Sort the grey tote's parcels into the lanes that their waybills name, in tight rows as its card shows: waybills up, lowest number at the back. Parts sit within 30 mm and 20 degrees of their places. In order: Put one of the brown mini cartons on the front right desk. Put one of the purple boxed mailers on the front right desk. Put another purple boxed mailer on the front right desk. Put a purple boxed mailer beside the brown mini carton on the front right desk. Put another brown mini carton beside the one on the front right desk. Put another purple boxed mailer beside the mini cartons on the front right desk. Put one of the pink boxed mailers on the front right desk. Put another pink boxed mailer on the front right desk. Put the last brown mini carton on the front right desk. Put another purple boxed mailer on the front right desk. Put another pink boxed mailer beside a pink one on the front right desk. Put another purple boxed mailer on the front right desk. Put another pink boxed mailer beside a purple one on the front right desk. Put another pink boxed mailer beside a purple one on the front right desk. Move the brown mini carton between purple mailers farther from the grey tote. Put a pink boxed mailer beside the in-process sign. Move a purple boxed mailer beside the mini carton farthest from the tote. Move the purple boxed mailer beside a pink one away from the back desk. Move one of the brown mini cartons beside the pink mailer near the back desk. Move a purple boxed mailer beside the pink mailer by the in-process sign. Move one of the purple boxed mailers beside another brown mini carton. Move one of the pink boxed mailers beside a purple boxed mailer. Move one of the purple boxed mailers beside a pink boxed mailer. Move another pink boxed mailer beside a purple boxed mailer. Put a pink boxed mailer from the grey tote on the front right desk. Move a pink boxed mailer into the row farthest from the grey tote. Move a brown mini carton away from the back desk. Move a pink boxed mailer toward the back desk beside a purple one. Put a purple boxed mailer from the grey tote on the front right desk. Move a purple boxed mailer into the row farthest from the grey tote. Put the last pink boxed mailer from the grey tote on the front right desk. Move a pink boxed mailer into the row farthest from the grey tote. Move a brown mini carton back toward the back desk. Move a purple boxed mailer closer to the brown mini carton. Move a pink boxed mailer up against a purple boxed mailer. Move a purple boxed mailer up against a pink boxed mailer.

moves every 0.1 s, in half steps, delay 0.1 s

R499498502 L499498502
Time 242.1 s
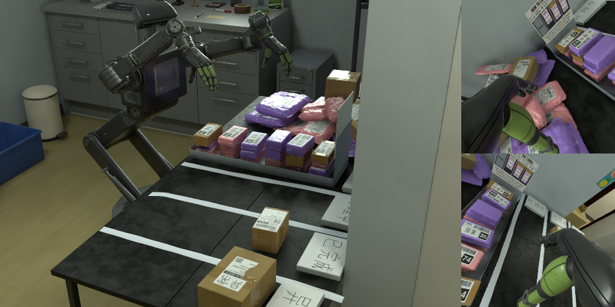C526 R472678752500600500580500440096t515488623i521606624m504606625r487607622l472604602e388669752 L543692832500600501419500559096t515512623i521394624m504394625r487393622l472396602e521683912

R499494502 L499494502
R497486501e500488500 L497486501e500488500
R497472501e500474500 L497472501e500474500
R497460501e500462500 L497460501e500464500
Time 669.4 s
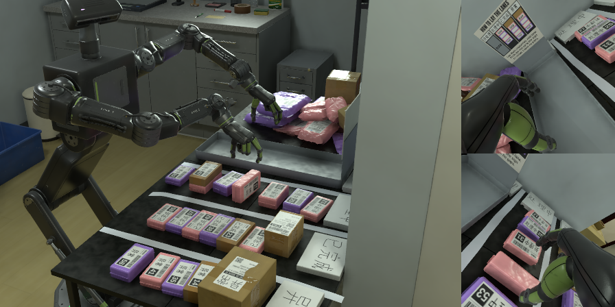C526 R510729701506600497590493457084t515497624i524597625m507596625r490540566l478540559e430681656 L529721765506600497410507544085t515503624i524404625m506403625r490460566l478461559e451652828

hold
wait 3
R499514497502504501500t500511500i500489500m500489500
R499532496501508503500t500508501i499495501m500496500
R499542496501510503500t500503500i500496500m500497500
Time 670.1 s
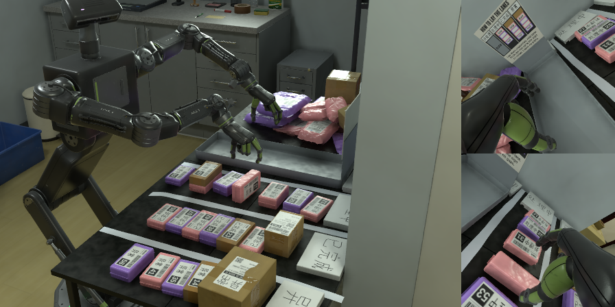C526 R510732701505600497589494455074t515502625i524591625m507591625r490540566l478540559e430682658 L529721765506600497410507543085t515503624i524404625m506403625r490460566l478461559e451652828

R499542497502510501500t500503500i500496500m500496500
R499540496502510501500t500501499i500497499
R499524497t500502500i500496500
R496508499500502500500t500502500
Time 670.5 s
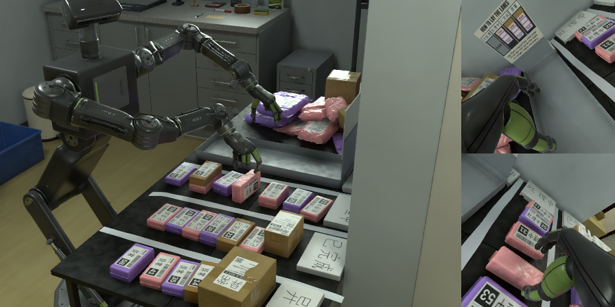C526 R510741700504600498586496449065t515506624i524587625m507586625r490540566l478540559e429686662 L529722765506600497410507543085t515503624i524404625m506403625r490460566l478461559e451652828

R496498499t500514499i499492500m500493499r500500498l501500499e504492506
Rt500502500i500499500m499500500r500500501l501499501
Ri500501500m500501500r500500501
Rt500494500l500500501
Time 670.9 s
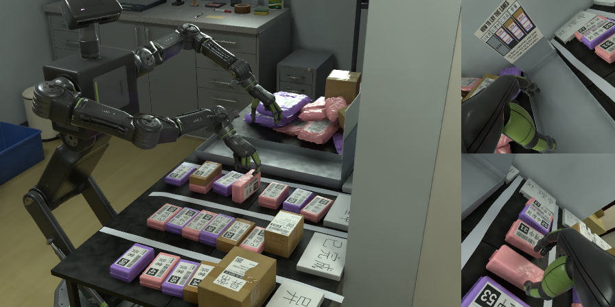C526 R510741700504600498585496448055t515513624i523583625m506583625r490540566l479539559e429685661 L529721765506600497410507544085t515503624i524404625m506403625r490460566l478461559e451652828

Ri500502500
R497500497505500498500t500498500i500502500m500502500
R496508494516502491500
R494516492524504485500
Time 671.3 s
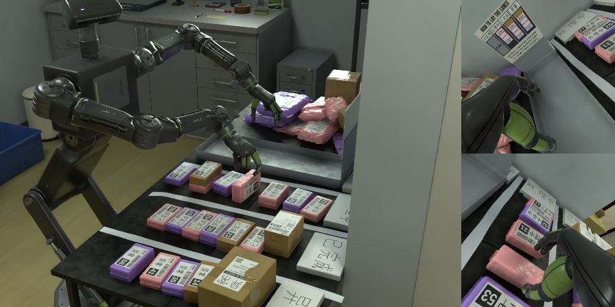C526 R510742700507600503585496448064t515507625i524586626m506586625r490540566l479539560e428687658 L529722765506600496410507543085t515503624i524404625m506403625r490460566l478461559e451652828

R494524492524504485500
R496530494518502491500
R496532499
R498526499503500499500
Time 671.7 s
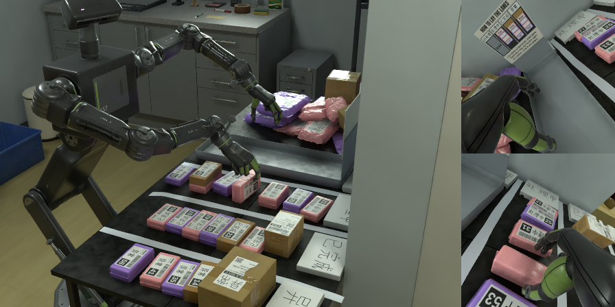C526 R510748699513598515584497446064t515507625i524587626m506587625r490540566l479539560e425693653 L529721765506600497410507544085t515503624i524404625m506403625r490460566l478461559e451652828

R498514499
hold
hold
hold
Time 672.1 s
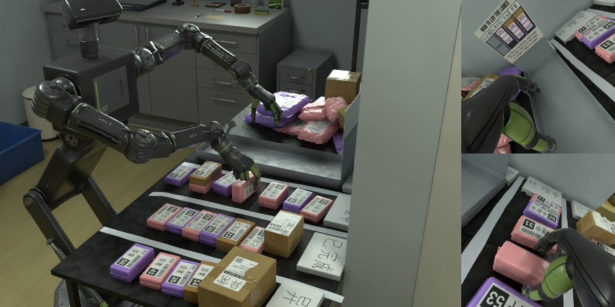C526 R510751699514598516584497446065t515507625i524587626m506587625r490540566l479539560e425694653 L529722765506600497410507543085t515503624i524404625m506403625r490460566l478461559e451652828

R496510501
R496520501
R497516501
R498504499
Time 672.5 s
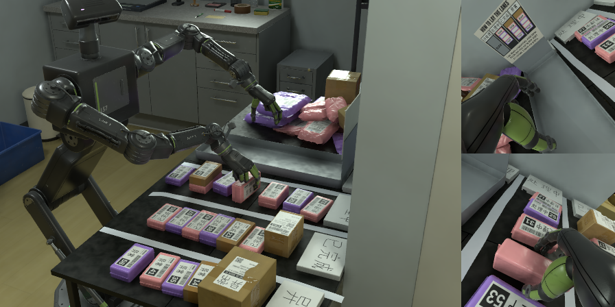C526 R510754699513598516584497446064t515508625i524587626m506587625r490540566l479539560e424695654 L529721765506600497410507544085t515503624i524404625m506403625r490460566l478461559e451652828

Rt500499500
Rt500498500
Rt500504500i500496500m500495500
hold
Ri500496500m500495500
